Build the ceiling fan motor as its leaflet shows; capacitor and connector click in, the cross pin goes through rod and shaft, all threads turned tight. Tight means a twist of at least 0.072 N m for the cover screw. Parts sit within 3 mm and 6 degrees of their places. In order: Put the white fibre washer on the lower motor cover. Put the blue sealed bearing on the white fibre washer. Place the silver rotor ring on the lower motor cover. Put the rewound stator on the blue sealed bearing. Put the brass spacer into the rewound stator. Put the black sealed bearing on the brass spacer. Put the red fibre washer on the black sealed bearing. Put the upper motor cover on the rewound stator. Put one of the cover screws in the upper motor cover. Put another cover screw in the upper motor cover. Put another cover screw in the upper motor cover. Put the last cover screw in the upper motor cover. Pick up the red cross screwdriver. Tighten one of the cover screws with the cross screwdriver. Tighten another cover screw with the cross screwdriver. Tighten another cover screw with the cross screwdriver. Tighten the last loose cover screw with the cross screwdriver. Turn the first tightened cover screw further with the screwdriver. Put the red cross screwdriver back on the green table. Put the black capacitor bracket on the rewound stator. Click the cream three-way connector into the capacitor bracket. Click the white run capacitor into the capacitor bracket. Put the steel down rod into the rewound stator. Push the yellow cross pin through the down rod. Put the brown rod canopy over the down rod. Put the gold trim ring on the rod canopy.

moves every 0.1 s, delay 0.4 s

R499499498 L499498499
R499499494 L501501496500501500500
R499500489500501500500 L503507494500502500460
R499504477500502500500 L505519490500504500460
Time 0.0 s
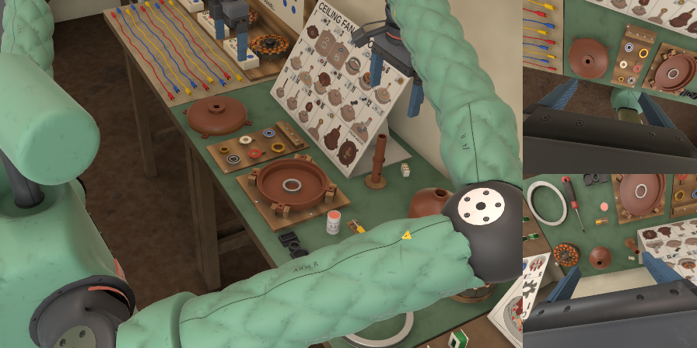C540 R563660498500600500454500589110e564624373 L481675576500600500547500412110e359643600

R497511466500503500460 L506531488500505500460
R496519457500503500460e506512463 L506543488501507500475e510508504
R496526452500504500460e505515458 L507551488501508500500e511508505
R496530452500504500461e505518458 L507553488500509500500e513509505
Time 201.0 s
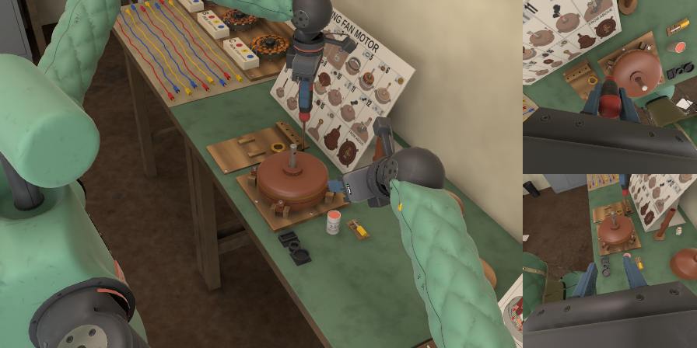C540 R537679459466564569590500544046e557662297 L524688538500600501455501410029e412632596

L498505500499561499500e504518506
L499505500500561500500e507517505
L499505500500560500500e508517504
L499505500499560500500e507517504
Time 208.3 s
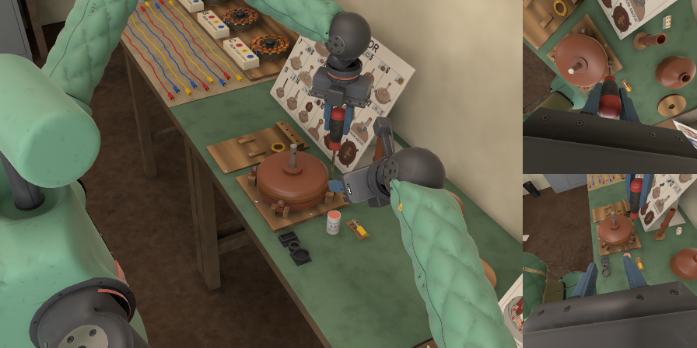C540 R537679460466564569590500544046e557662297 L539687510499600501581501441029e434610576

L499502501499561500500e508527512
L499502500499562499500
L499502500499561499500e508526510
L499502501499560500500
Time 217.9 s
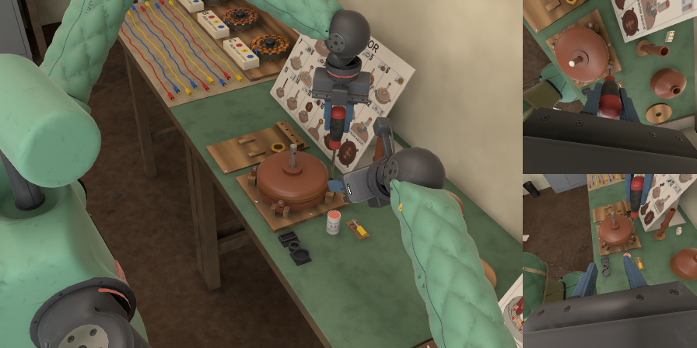C540 R537679459466564569590500544046e557662297 L539686510500600500600500499029e432600570

hold
L499503501500525500500e508515508
L499503501500550500500
L499503501500563500500e511533521
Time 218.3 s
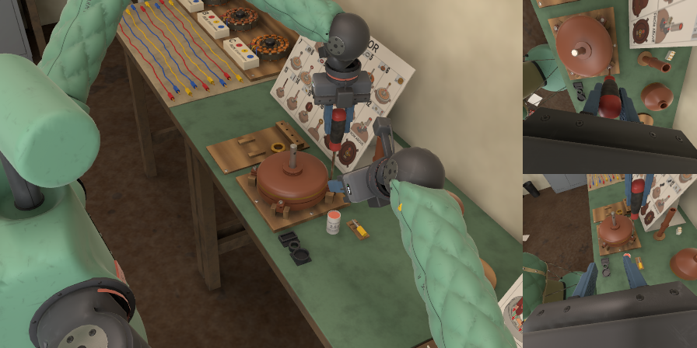C540 R537679459466564569590500544046e557662297 L539687510500600501600500509029e432599569

L499503501499563500500e511531519
L499503500500563500500
L499503500500563500500e511530515
L499503500500561500500e510528513
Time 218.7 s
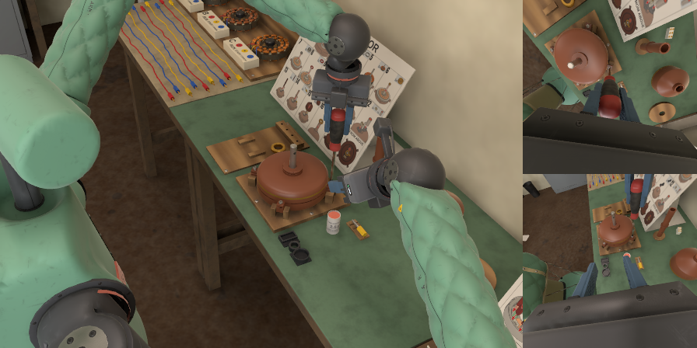C540 R537679459466564569590500544046e557662297 L539687510500600501590501456029e433607574

L499503501499560500500e509527513
L499504501499562499500
L499504501499562499500e509527511
L499504501500563499500e509526509
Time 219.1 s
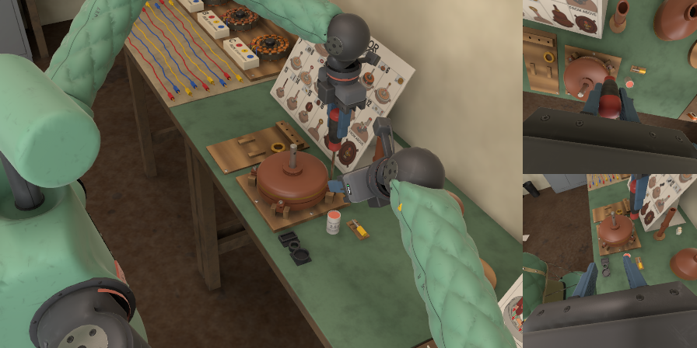C540 R537679459466564569590500544046e557662297 L539687509500600501525501403029e435616580

L499504501500561499500e508525509
L499504501500562499500e509526509
L499504501499561499500e508525508
L499504501499562499500e508525508
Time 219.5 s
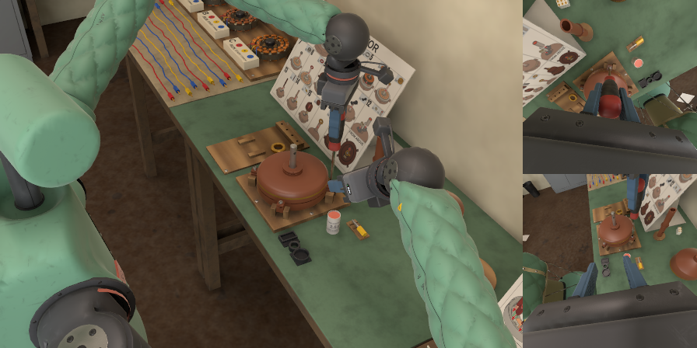C540 R537679459466564569590500544046e557662297 L539687510500600500444500417029e437625584

L499504501499561499500e508525507
L499504500499561499500e509524506
L500504500499561499500e509524505
L499504500499562499500e508523505
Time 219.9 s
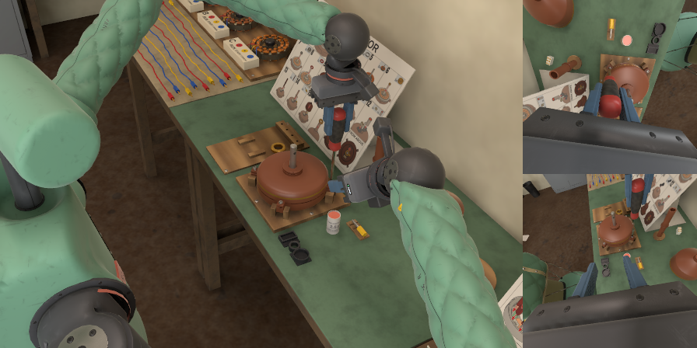C540 R537679459466564569590500544046e557662297 L539687510500600500401500489029e439633588

L499504501499563499500e508524505
L499504501499561499500e507523505
L499504501499562499500e508523504
L499503501499555499500e507520503
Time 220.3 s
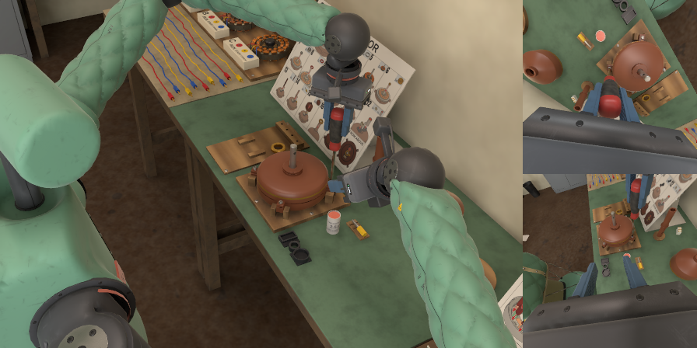C540 R537679459466564569590500544046e557662297 L539687510499600500426499567029e442640589

L499499501499532499500
L499495501499502499500
L499494500499472499500e500496499
L499495499500451499500e498487497
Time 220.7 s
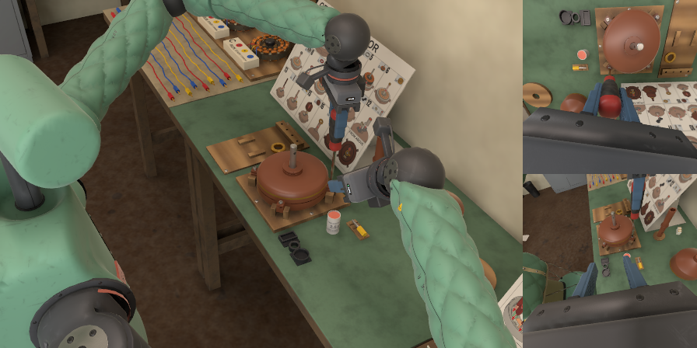C540 R537679459466564569590500544046e557662297 L539687510499600501499499600029e444646591

L498497500500442499500e498486496
L498498500500440499500
L499498501500440500500e499487496
L499499501500439500500
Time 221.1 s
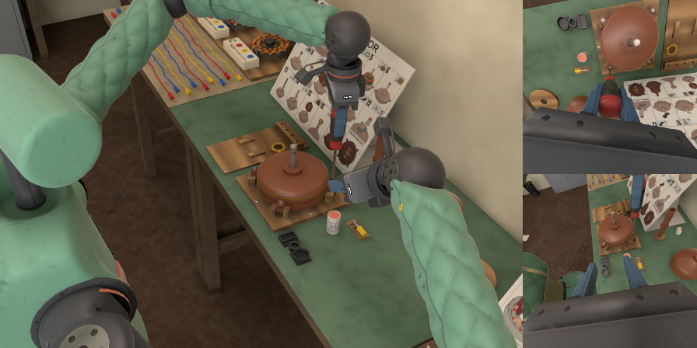C540 R537679459466564569590500544046e557662297 L539686510499600499472500596029e443644590

L499498500500439500500e499484494
L499499499500439500500
L499498500500439500500e500483492
L499498501500440499500
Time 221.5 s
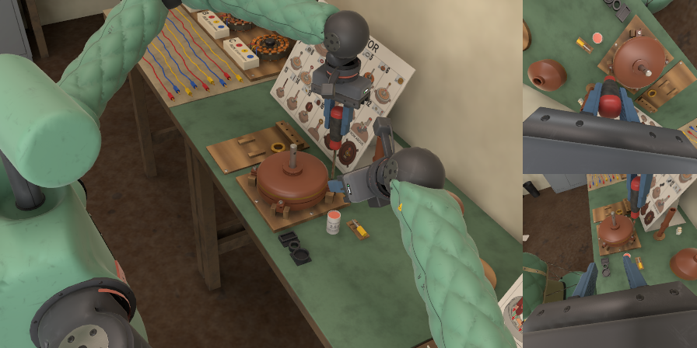C540 R537679459466564569590500544046e557662297 L539686510500600499409500542029e440637589

L499497501501439499500e498481492
L499498500500441500500e500481490
L499499500500440500500
L499499501500440500500e500482490
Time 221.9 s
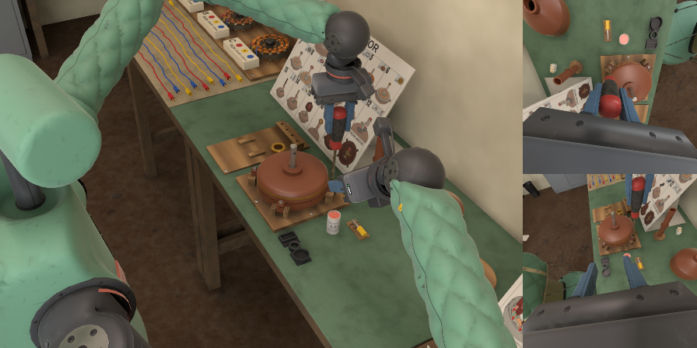C540 R537679459466564569590500544046e557662297 L539686510501600500409501458029e438630587

L498498501500439500500
L498498501500440499500e500480488
L498499500500440499500
L499498500500440499500e501478485
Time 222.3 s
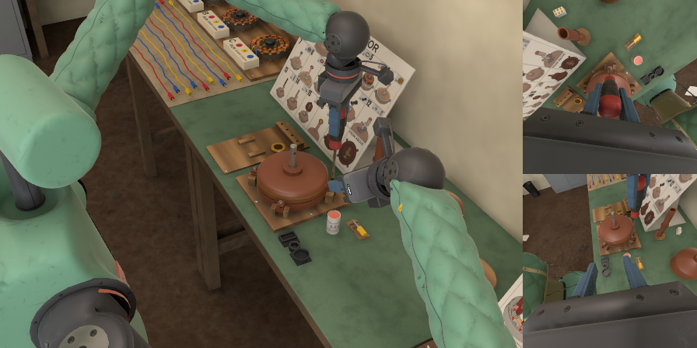C540 R537679459466564569590500544046e557662297 L539686510501600500472501404029e436621583

L499498501500440500500
L499498501500440500500e501477482
L498499501500439500500
L498499501500444499500e501477481
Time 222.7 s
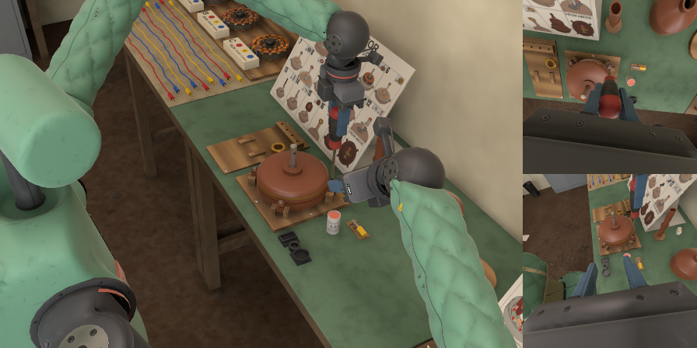C540 R537679459466564569590500544046e557662297 L539686510501600501554500416029e434612578

L498503501500465499500
L498506500
L498506501500498500500
hold
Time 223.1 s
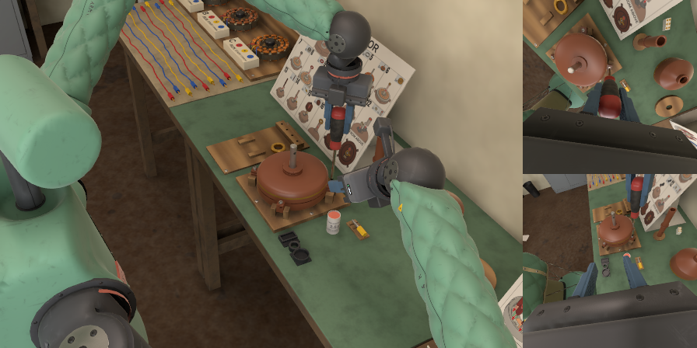C540 R537679459466564569590500544046e557662297 L539686510500600500599500483029e432602571

hold
hold
L499504500500526500500
L499504500500550500500e511528517
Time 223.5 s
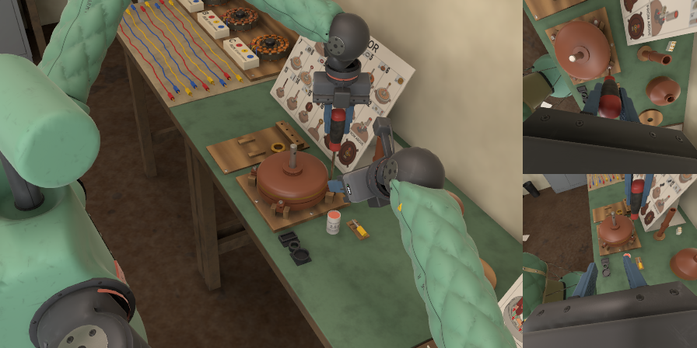C540 R537679459466564569590500544046e557662297 L539687510500600501600500495029e432600570

L499504501499561500500e511531519
L499504501499561500500e510530518
L499504501500562500500e511531518
L499504500500562500500e511531516
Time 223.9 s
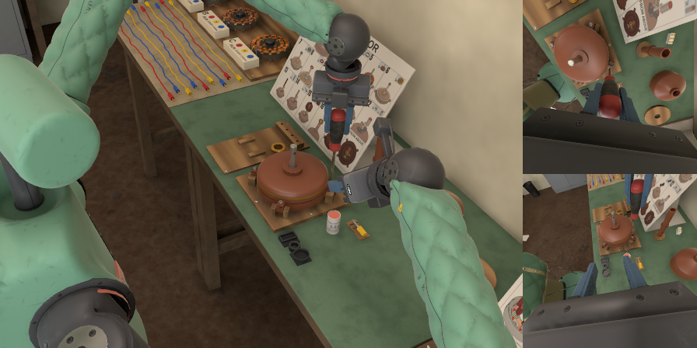C540 R537679459466564569590500544046e557662297 L539687510500600501593501463029e433605573

L499504500500562500500e510529514
L499504501500562499500e509528513
L499504501499561499500e509528512
L499504501499562499500e509528511
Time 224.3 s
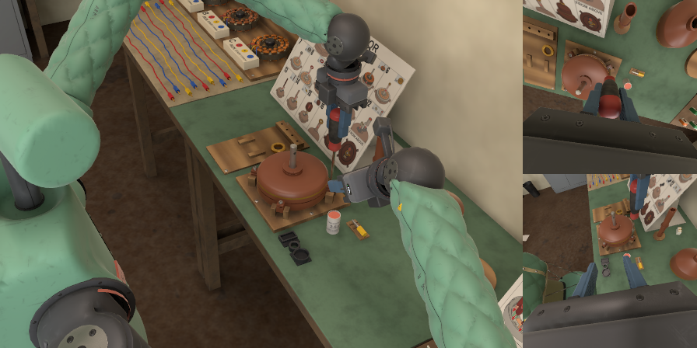C540 R537679459466564569590500544046e557662297 L539687510500600501534501406029e435615579

L499504501500562499500e509527510
L499504501500562499500e509527510
L499504501500560499500e508525509
L499504501499560499500e508525508
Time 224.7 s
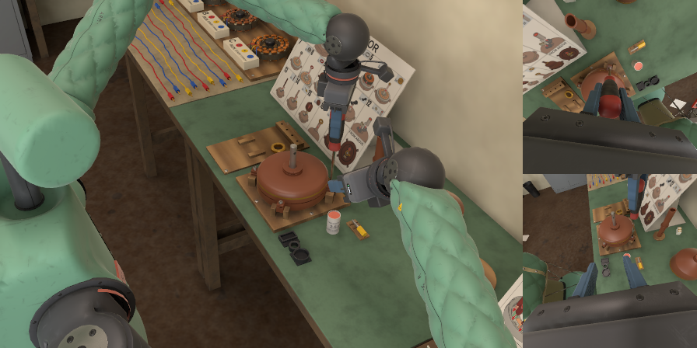C540 R537679459466564569590500544046e557662297 L539687510500600500451500413029e437624584

L499504501499561499500e508524507
L499504501500562499500e508524507
L499504501500561499500e509524506
L500504501499562499500e508524506
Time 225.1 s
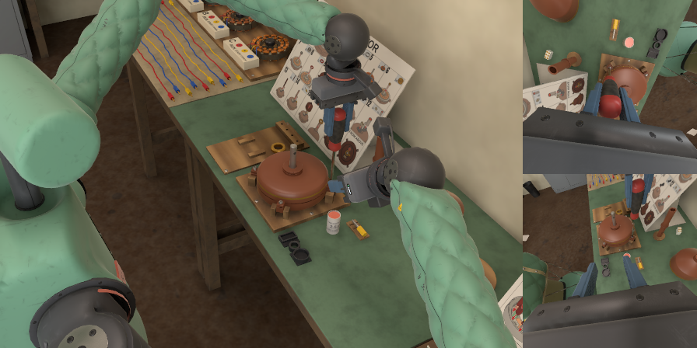C540 R537679459466564569590500544046e557662297 L539687510500600500402500479029e439632587

L500504501499561499500e508523505
L499504501499561499500e508522504
L499504501499562499500e508523504
L499504501499561499500e507522504
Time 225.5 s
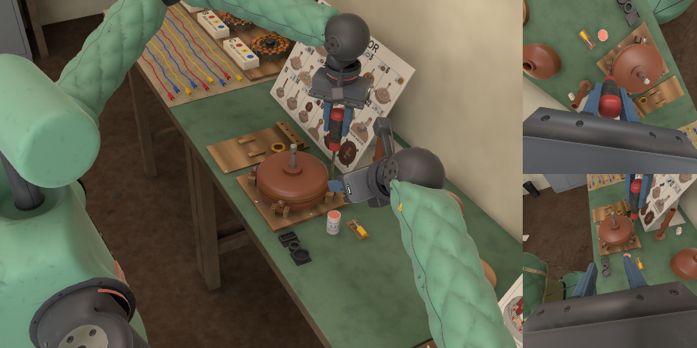C540 R537679459466564569590500544046e557662297 L539687510499600500421499561029e441639589

L499504501499556499500e507520503
L499500500499534499500
L499496500499505499500
L499495500499474499500
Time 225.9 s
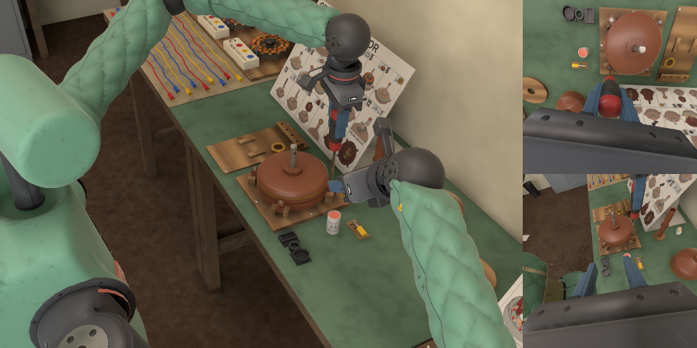C540 R537679459466564569590500544046e557662297 L539687510499600500493500600029e443645590

L499495500500453498500e498490498
L498497500500442499500e497486497
L498498500500440499500
L499498500500440500500e498487496
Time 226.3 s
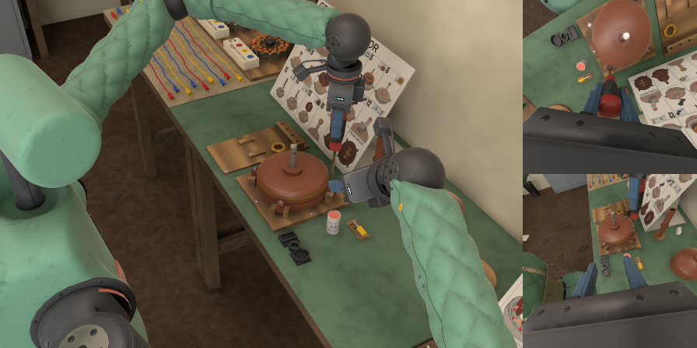C540 R537679460466564569590500544046e557662297 L539687510499600500507500600029e444647591

L499498500500440500500
L499498501500440500500e499484494
L499499500500440499500
L499498500500440499500e499483493
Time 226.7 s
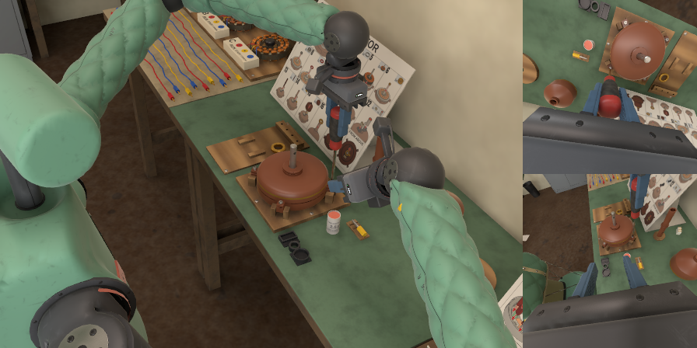C540 R537679459466564569590500544046e557662297 L539687510500600499430501572029e441640590

L499498500500439500500
L499498501500440500500e500483492
L499499500500440500500
L498498500500440500500e499481490
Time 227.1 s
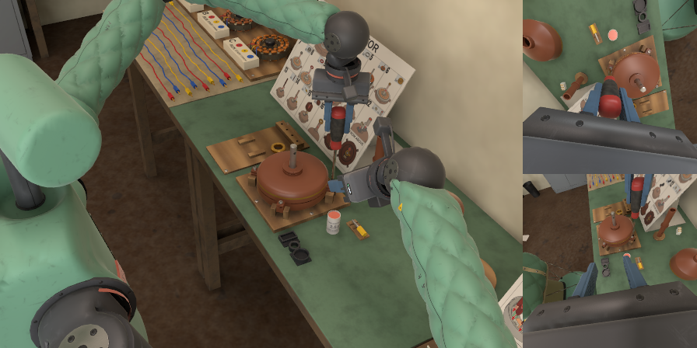C540 R537679459466564569590500544046e557662297 L539687510501600499400501495029e439633588

L499498501500439500500
L499498501500439499500e499480489
L499499501500440499500
L498498501500440500500e500479487
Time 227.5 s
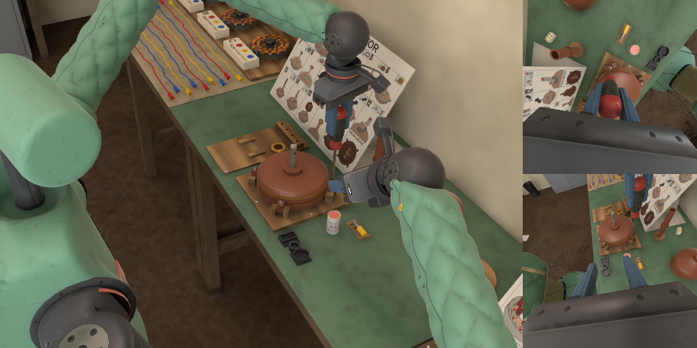C540 R537679459466564569590500544046e557662297 L539687510501600500438500422029e437625585

L498498501500441500500
L499498500500440500500e501477484
L498499500500440500500
L498498500500440499500e501476482
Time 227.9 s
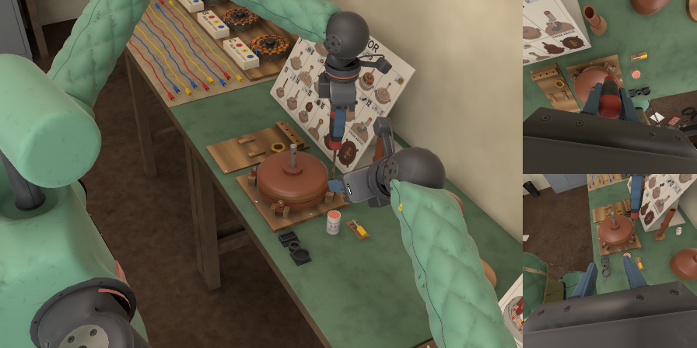C540 R537679459466564569590500544046e557662297 L539687510501600500519500402029e435616580

L498499501501443499500
L498502501500463500500
L499507501500486500500
L499506501
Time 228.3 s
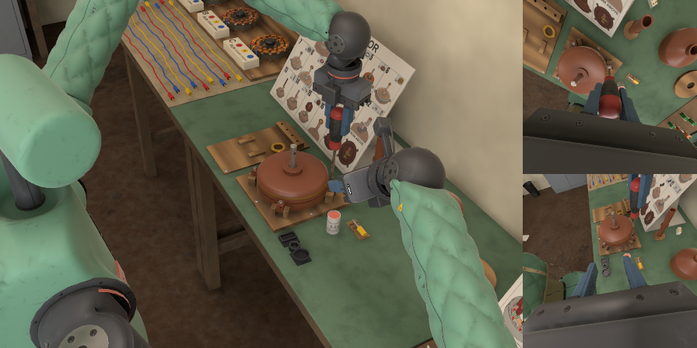C540 R537679459466564569590500544046e557662297 L539687510500600500587500450029e433605574

hold
hold
hold
L499504500500525500500e508513507
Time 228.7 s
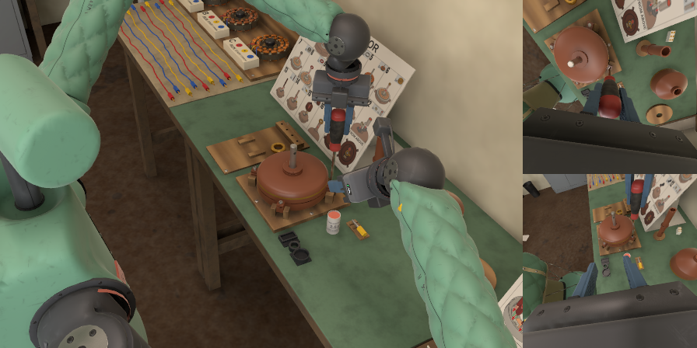C540 R537679459466564569590500544046e557662297 L539687510500600501598500481029e432602571

L499504500500550500500e509524514
L499504501500563500500e510532519
L499504501499564500500e510533519
L499504501499563499500e510531518
L499504500500563499500e510529515
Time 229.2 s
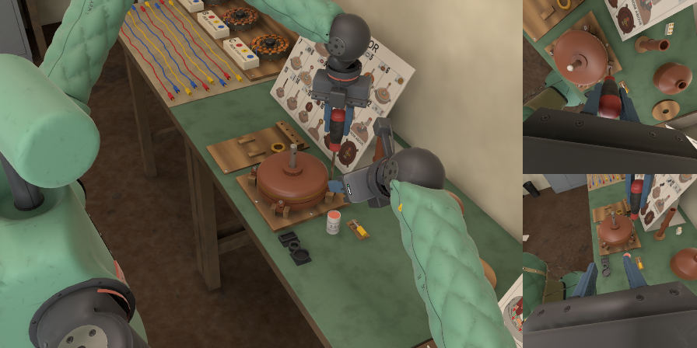C540 R537679459466564569590500544046e557662297 L539687510500600501587501451029e433605573

L499504500500561499500e510528513
L499504501500562499500e509529513
L499504501499561499500e509528512
L499505501500561499500e509527511
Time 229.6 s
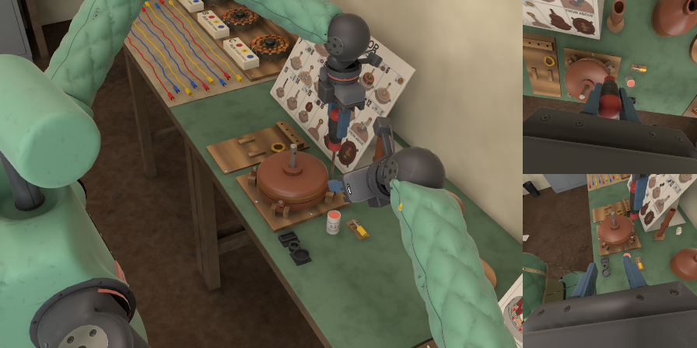C540 R537679460466564569590500544046e557662297 L539687510500600500519500402029e435616580

L499505501500561499500e509526510
L499505501500561499500e508526509
L499505501499560499500e508525508
L499505501499561499500e508525508
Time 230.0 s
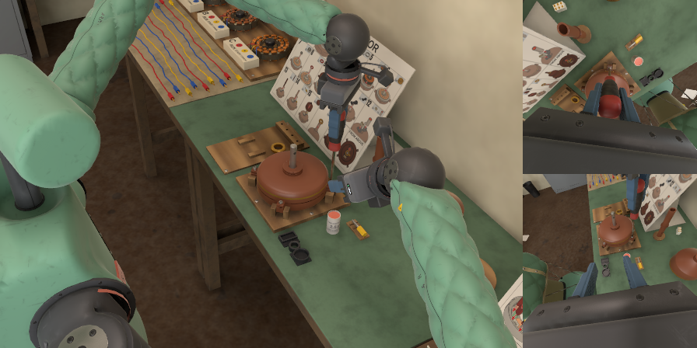C540 R537679459466564569590500544046e557662297 L539688510500600500438500422029e437625584

L499505501500561499500e508524507
L499505501500561499500e509524506
L500505501499562499500e508524506
L500505501499561499500e508524506
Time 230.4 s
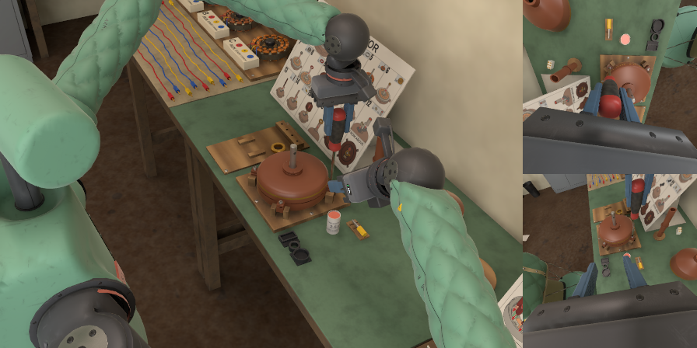C540 R537679459466564569590500544046e557662297 L539688510499600499400499494029e439632587

L499505501499562499500e508524505
L499505500499562499500e507523505
L499505501499560499500e507521504
L499505501499560499500e507522504
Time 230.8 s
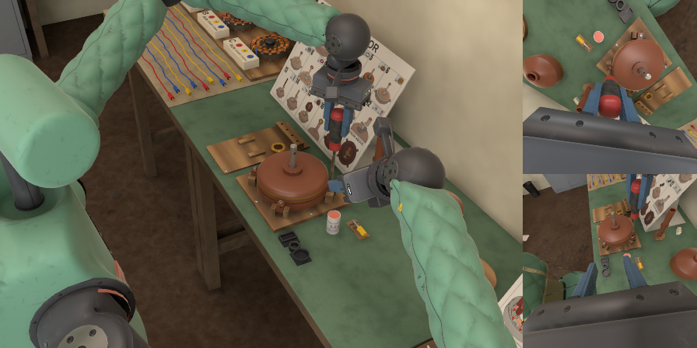C540 R537679459466564569590500544046e557662297 L539688510499600500429499571029e441639589

L499504501499556499500e507522504
L499500501e505513502
L499496500499502499500e502502500
L499495500500472499500e499495499
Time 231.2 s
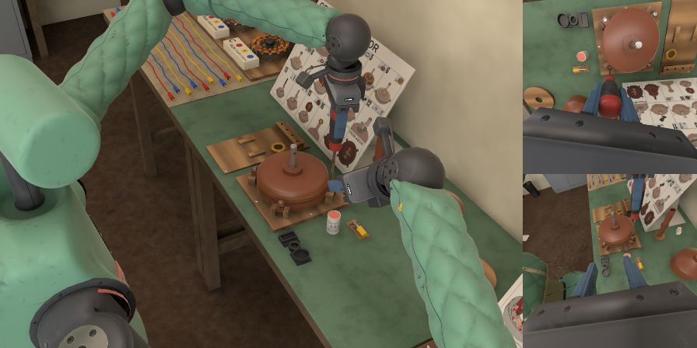C540 R537679459466564569590500544046e557662297 L539688510499600500506500600029e443646590

L499495499500451498500e498489497
L498497500500441499500e497488497
L498498500500440499500
L499499501500440500500e499488496
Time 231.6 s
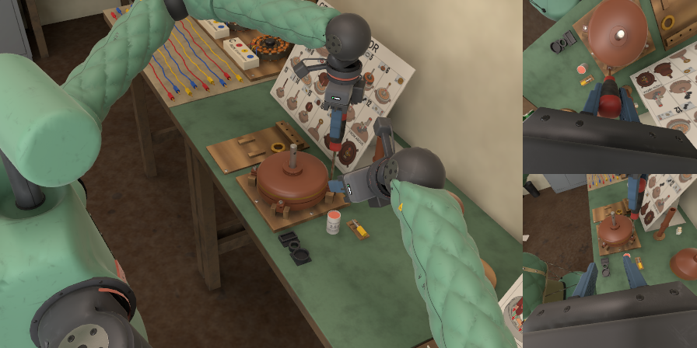C540 R537679460466564569590500544046e557662297 L539687510499600500518500598029e444646591

L499498500500440500500
L499498500500440500500e498484495
L499499500500439499500
L499498500500440500500e499484494
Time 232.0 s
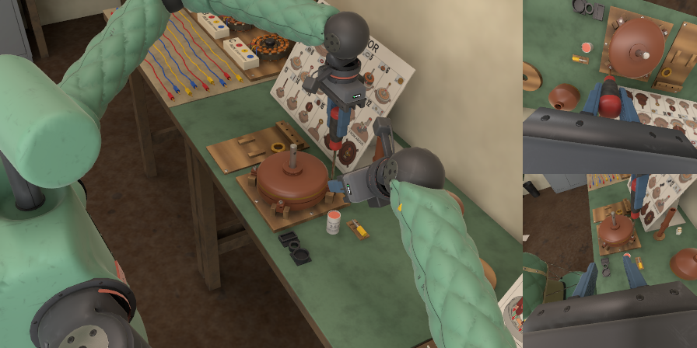C540 R537679459466564569590500544046e557662297 L539687510500600499439501579029e441640590

L499498500500439500500
L499498501500440500500e499482492
L499499500500440500500
L498498500500440500500e500481490
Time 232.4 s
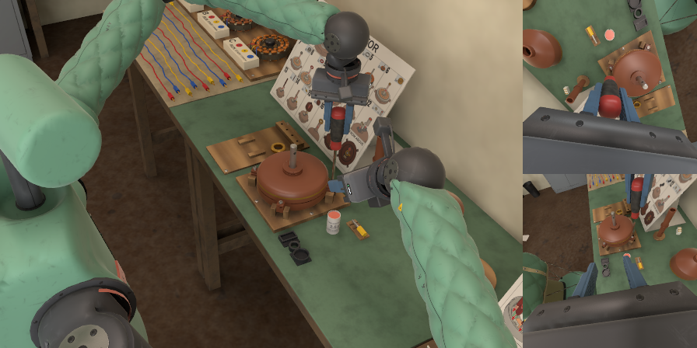C540 R537679459466564569590500544046e557662297 L539687510501600499400501505029e439633588

L499499501500439500500
L498498501501438499500e499480489
L499498501500439499500e500480488
L499498500500439500500
